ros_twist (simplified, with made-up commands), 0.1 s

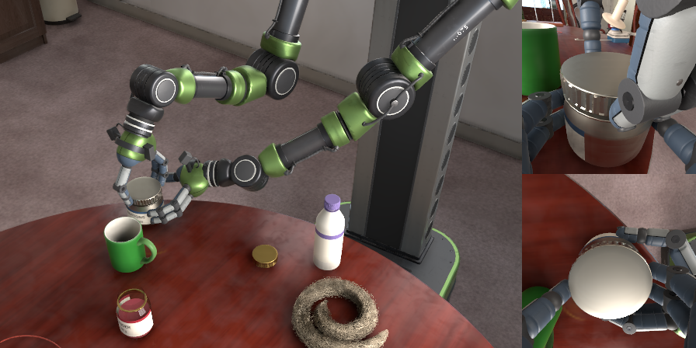R 599 -355 76, 0 0 -100, -100 9 0, 70, tips 0 -43 145, 12 45 146, -12 44 147. L 592 -354 31, 85 -49 -21, -50 -86 -1, 73, tips 0 45 145, 12 -45 146, -12 -45 146. Camera 1340 385 950, -66 -40 -63, -51 86 0

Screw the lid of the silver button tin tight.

right_twist: {linear: {x: -0.009, y: 0.002, z: 0.001}, angular: {x: 0.02, y: 0.05, z: -0.02}}
right_gripper: {position: 0.058}
right_thumb: {thumb_x: 0.000, thumb_y: -0.136, thumb_z: 0.010}
right_index: {index_x: 0.000, index_y: 0.125, index_z: 0.005}
right_middle: {middle_x: 0.000, middle_y: 0.110, middle_z: 0.005}
left_twist: {linear: {x: 0.000, y: 0.000, z: 0.000}, angular: {x: 0.00, y: 0.00, z: 0.00}}
left_gripper: {position: 0.059}
left_thumb: {thumb_x: 0.000, thumb_y: 0.000, thumb_z: 0.000}
left_index: {index_x: 0.000, index_y: 0.000, index_z: 0.000}
left_middle: {middle_x: 0.000, middle_y: 0.000, middle_z: 0.000}
